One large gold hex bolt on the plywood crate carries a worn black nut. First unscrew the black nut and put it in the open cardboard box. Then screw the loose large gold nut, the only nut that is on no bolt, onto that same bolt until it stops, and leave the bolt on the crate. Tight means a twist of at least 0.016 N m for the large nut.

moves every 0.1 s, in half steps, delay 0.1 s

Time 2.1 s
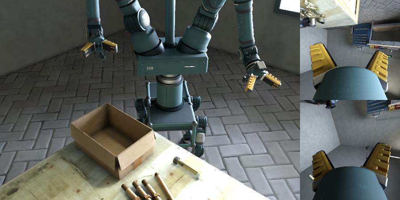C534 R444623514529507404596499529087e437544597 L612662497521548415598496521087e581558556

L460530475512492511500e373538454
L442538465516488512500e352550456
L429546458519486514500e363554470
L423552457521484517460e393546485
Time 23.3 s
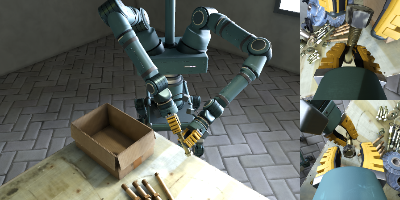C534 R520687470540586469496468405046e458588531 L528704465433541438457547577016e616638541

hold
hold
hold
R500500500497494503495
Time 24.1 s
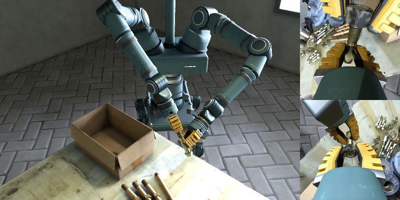C534 R520687470540587470527457414028e455590531 L528704465433541438457547577016e616639541

R500500500456406533500
R500500500454404533500
R500500500456404533500
R500500498456404533500
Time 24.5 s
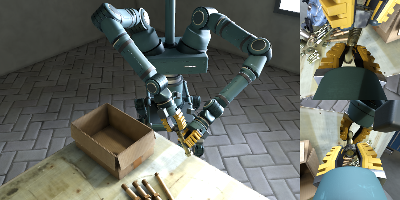C534 R520687470540587469583452473028e450594530 L528704465433541438457547577016e616639541

R502500500456406533500
R500500500456406533500
R500500500456404533500
R500500500456404533500
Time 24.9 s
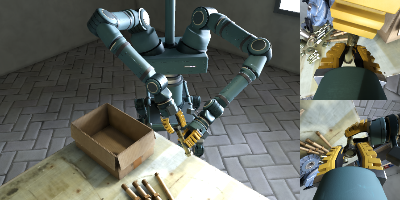C534 R520687470539587469584480549028e445599530 L528704465433541438457546577016e616639541

R500500500456404533500
R502500500456404533500
R500500498458406534500
R500500498456404533500
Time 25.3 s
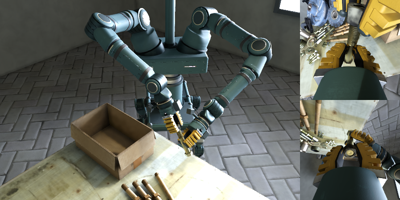C534 R520687470540586469530520593028e442604530 L528704465433541438457546577016e616639541

R500500500456404535500
R500500500456404533500
R502500500456404533500
R500500500458410532518
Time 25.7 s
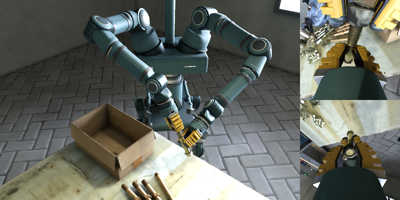C534 R520687470539587470456547576028e440606530 L528704465433541438457546577016e616639541

R502500500473446519500
R502500500490480506500
hold
hold
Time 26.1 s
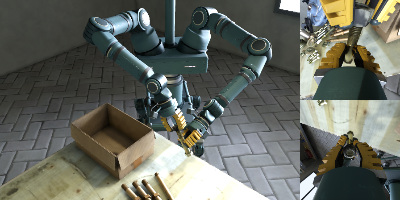C534 R520687470540587469422549539029e440607530 L528704465433541438457547577016e616639541

hold
R500500500502508498500
R500500500519542486500
R500500500535576473500
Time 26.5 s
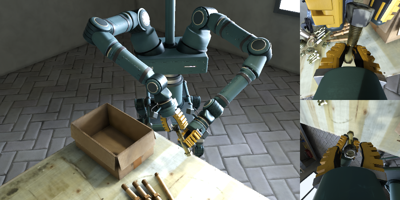C534 R520687470539587469423549541046e440607530 L528704465433541438457547577016e616638541

R500500500542592468500
R500500500544594467500e504492501
R500500500544596467500
R500498500544596467500
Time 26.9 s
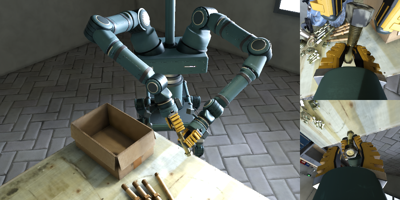C534 R520687470539587469478541588046e441605530 L528704465433541438457547577016e616638541

R500498500544596467500e506488501
R498500502544596467500
R500500502544596467500
R502500500544598467500
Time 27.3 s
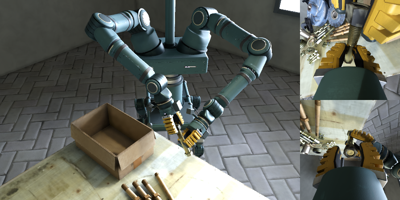C534 R520687470539587469551507586046e443603530 L528704465433541438457547577016e616638541

R502500500542596466500
R500500500544596467500
R500500500544596467500
R498498500544596467500
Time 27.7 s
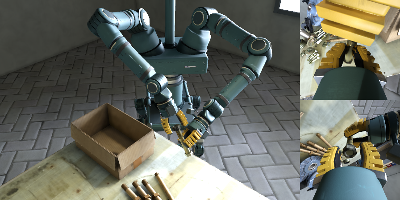C534 R520687470539587469591468527046e447598530 L528704465433541438457547577016e616638541

R500498502544594467500
R500500502544596467500
R500500500544596467500
R500500500544594467500
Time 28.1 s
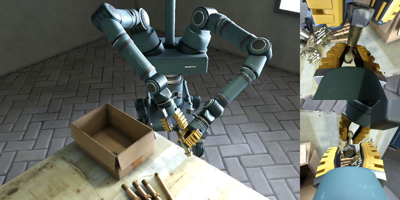C534 R520687470539587469570450449046e452593531 L528704465433541438457547577016e616638541

R500500500544596467500
R500498500541590470500
R500498500524554483500
R500500500508520493500
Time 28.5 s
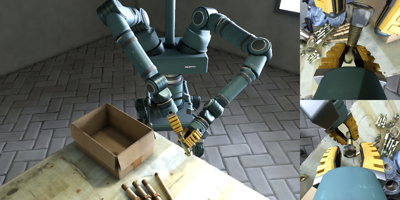C534 R520687470540587470505465407046e457588531 L528704465433541438457547577016e616638540

hold
hold
R500500500500498500476
hold
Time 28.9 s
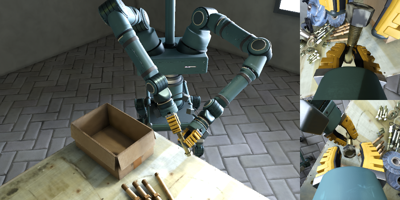C534 R520687470539587469496468405046e459587531 L528704465433541438457547577016e616638541

hold
hold
hold
hold
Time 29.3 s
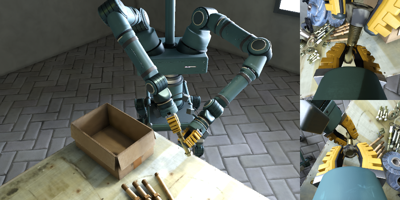C534 R520687470540587469496468405028e458588531 L528704465433541438457547577016e616638541

R500500500497494503500
R500500500481460514495
R500500500465424527500
R500500500458406534500
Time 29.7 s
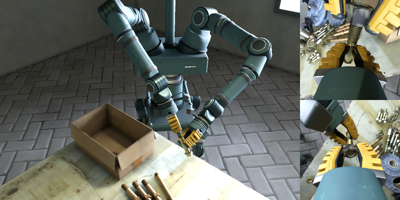C534 R520687470539587469509463408028e457588531 L528704465433541438457546577016e616639541

R500500500456406533500
R500500500456406531500
R500500500456404533500
R500500500456404533500
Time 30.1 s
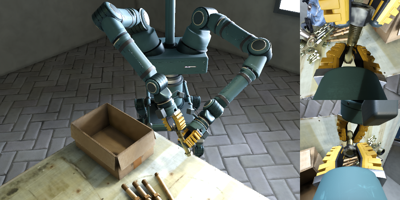C534 R520687470539587469574450454028e451594531 L528704465433541438457546577016e616639541

R500498500456404533500
R500500500456404533500
R500500500456404533500
R500500500456404533500
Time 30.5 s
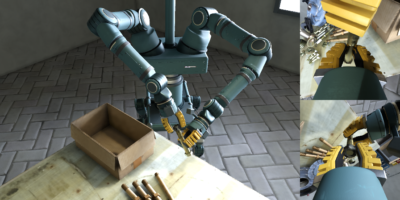C534 R520687470539587469590470531028e445599530 L528704465433541438457546577016e616638541

R500500500456404533500
R500500500456404533500
R500498500456404533500
R500500500456404535500
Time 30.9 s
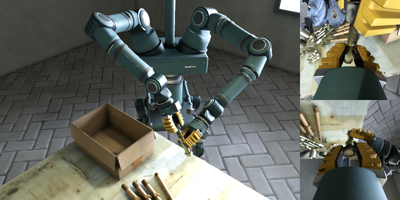C534 R520687470540586469547510588028e442603531 L528704465433541438457546577016e616639541

R502500500456404535500
R502500500456404533500
R500498500456402533500
R500500500456406533500
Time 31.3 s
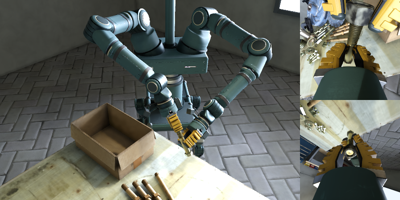C534 R520687470539587469472543586028e440606531 L528704465433541438457547577016e616639541

R500500500458410532518
R502500500473444519500
R500500500490478508500
R500500500
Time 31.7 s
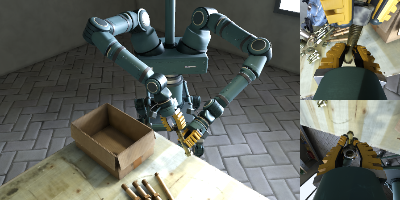C534 R520687470540586469423550541036e439608531 L528704465433541438457547577016e616638541

R500500500503508497500
R500500500519542486500
R498500500535576473500
R500498500542592468500e502494500
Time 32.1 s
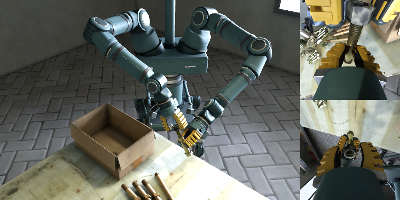C534 R520687470539587469431550552046e440607531 L528704465433541438457547577016e616638541

R502500502544596467500
R500500500544596467500
R500500500544598465500
R500500500544598467500
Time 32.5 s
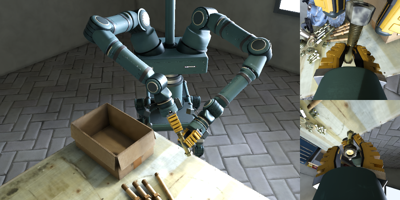C534 R520687470539587469496535594046e441605530 L528704465433541438457547577016e616638541

R500498500544596467500
R500498500544596467500
R500500502544596465500
R500500502544598465500
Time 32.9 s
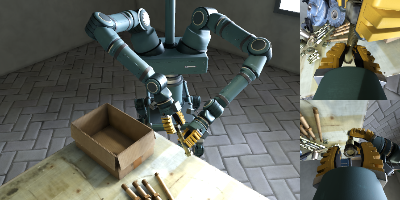C534 R520686470539587469565497576046e443602530 L528704465433541438457547577016e616638541

R500500500544596467500
R500500500544598467500
R500498500544594469500
R500498500544594467500
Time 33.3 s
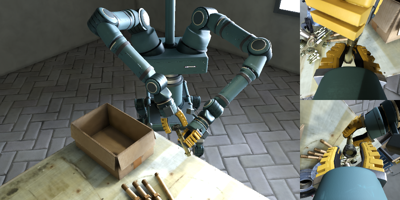C534 R520687470539587469592460506046e447597530 L528704465433541438457547577016e616638541

R500500500544596467500
R500500500544598467500
R502500500544596467500
R500500502544596467500
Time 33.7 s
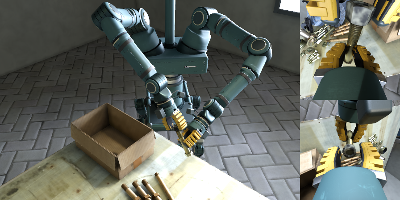C534 R520686470539587469557451434046e452592531 L528704465433541438457547577016e616638541

R498498500542590468500
R500498500525556481500
hold
hold
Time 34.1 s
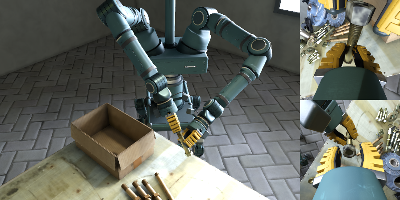C534 R520686470539587469497467405046e457588531 L528704465433541438457547577016e616638541

hold
R500500500500500500476
hold
hold
hold
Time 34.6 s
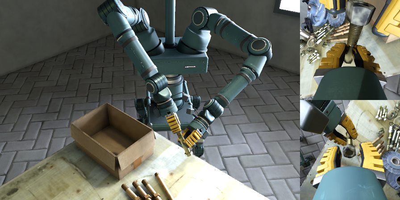C534 R520686470539587469496468405046e458588531 L528704465433541438457547577016e616638541

hold
hold
R500500500490478508500
R502500500473440521500
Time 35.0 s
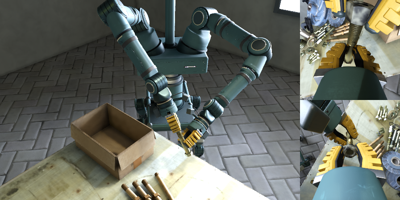C534 R520687470539587469496468405028e458588531 L528704465433541438457546577016e616638541

R500500500461414530500
R500500500456406533500
R500500500456404533500
R500500500456402533500
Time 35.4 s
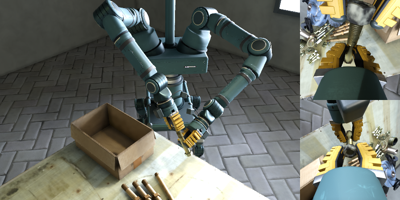C534 R520686470539587469553451430028e452592531 L528704465433541438457546577016e616639541

R500500500456404533500
R500500500456404533500
R502500500456406533500
R500500500456406533500
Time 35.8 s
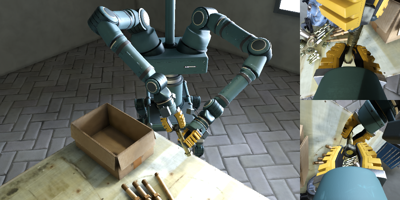C534 R520686470539587469591459503028e446598531 L528704465433541438457546577016e616639541

R500500500456402533500
R500500500456402533500
R500500500456404535500
R500500500456404535500
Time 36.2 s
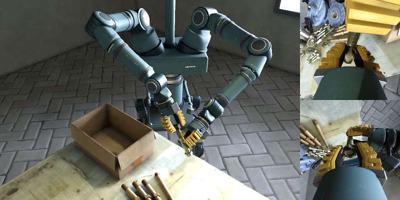C534 R520686470540586469569494572028e442602531 L528704465433541438457546577016e616639541

R500500500456404533500
R500500500456404533500
R500500500456404533500
R502500500456404533500
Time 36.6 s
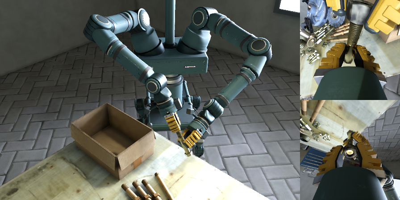C534 R519686470539587469501533594028e441605531 L528704465433541438457547577016e616638541

R500500500456406533500
R500500500456404533500
R500500500465424527517
R500500500483464513500
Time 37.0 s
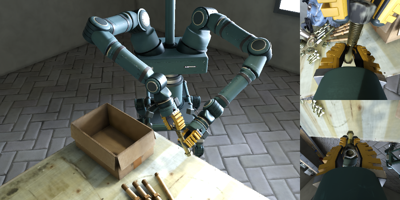C534 R519686470539587469433550555028e439607531 L528704465433541438457547577016e616639541

hold
hold
R500500500500500500500
hold
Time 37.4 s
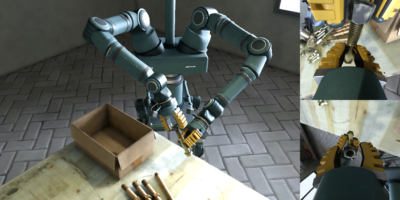C534 R519686470539587469422549539045e439607531 L528704465433541438457547577016e616638541

R500500500510522492500
R500500500527560479500e500500500
R500498500539586470500
R500500500544596467500
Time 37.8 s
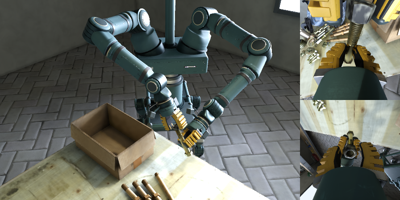C534 R520686470539587469436550558045e439607531 L528704465433541438457547577016e616638541

R500500500544598465500
R502500500544596467500
R500498502544598467500
R500498500544596467500
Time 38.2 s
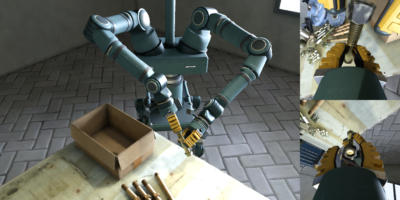C534 R520686470539587469506531595045e441605531 L528704465433541438457547577016e616638541

R500498500544596465500
R500500500544596467500
R500500500544596467500
R500500500544596467500
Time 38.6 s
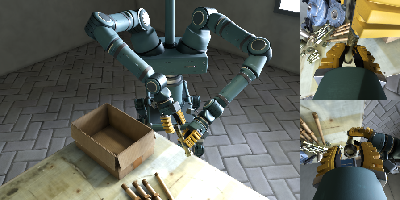C534 R520686470539587469572492569045e443602531 L528704465433541438457547577016e616638541

R500500502544596467500e512484501
R500500502544596467500
R500500500544598467500
R500498500544598467500
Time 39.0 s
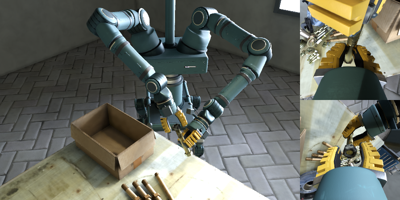C534 R520686470539587470591458498045e446598531 L528704465433541438457547577016e616638541

R502498500542594466500
R500500500544596467500
R500500500544598467500
R500500500544596467500
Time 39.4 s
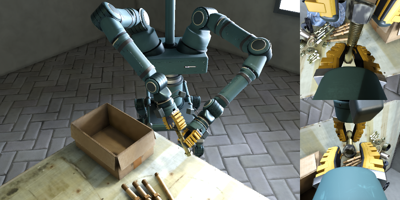C534 R520686470539587469549452427045e451592531 L528704465433541438457547577016e616638541

R500498500535576473500
R498500500515534487500
R500500502505508497500
hold
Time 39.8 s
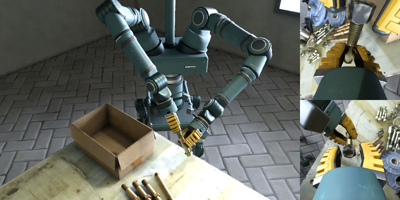C534 R519686470540586469496468405045e456589531 L528704465433541438457547577016e616638541

hold
R500500500500500500477
hold
hold
hold
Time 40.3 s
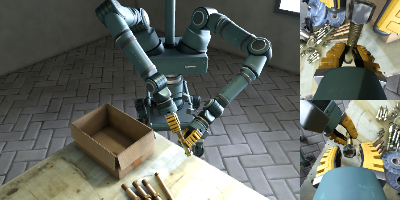C534 R519686470539587469496468405045e455589531 L528704465433541438457547577016e616638541

hold
hold
hold
hold
